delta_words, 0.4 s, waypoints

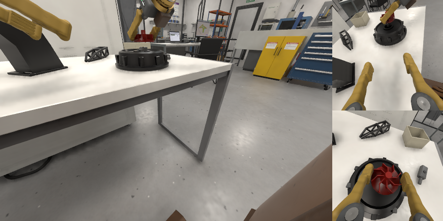R -79 -12 463, -53 59 61, 75 0 66, 70. L -212 -14 238, 34 53 78, 92 0 -40, 76. Camera 838, 1 54 84, 100 -1 0

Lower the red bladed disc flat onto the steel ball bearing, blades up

R left 3 down 1 near 1 tipaway 0 close 10 L right 0 tipaway 0
